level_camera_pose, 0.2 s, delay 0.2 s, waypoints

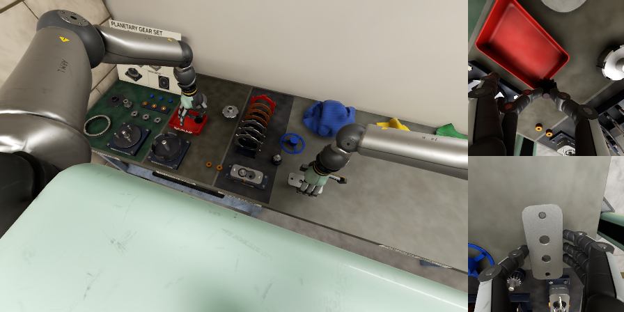R 291 702 247, 0 100 1, -31 1 -95, 53, tips 0 -37 145, 23 34 147, 0 34 147, -23 34 147. L -175 670 566, 1 100 0, 95 -1 31, 8, tips 0 14 144, 23 -80 144, 0 -11 146, -23 -78 145. Base. Head 19 62. Camera 1637, 0 89 47, 100 0 0
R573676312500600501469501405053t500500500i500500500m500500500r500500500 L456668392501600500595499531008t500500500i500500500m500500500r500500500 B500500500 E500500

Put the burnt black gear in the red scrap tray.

R573675312500600501468501405038t500516496i500491498m500491498r500491498 L450673404501600501598498521000t500487494m500522489
